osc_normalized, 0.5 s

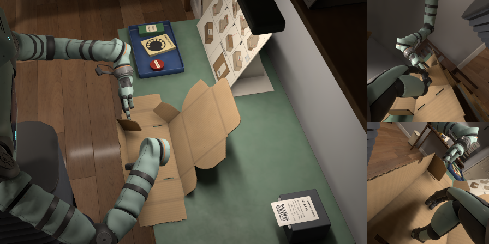R 465 -45 814, 0 0 -100, 3 100 0, 54, tips 12 6 104, 18 73 105, 4 72 105. L 426 154 849, 4 -34 -94, -12 93 -34, 0, tips 28 -65 80, 24 -91 102, 5 -34 54. Base. Camera 399 -1007 2095, 12 65 -75, 98 -19 -1

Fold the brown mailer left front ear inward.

[0.000, 0.000, 0.000, 0.000, 0.000, 0.000, -0.37, 0.000, 0.000, 0.000, -0.007, -0.001, 0.000, 0.000, 0.000, 0.000, -0.139, 0.405, -0.014, -0.244, -0.061, 0.163, 1.00, 0.000, 0.000, 0.000, 0.000, -0.010, 0.001, 0.000, 0.000, 0.000, 0.000, 0.000, 0.000]
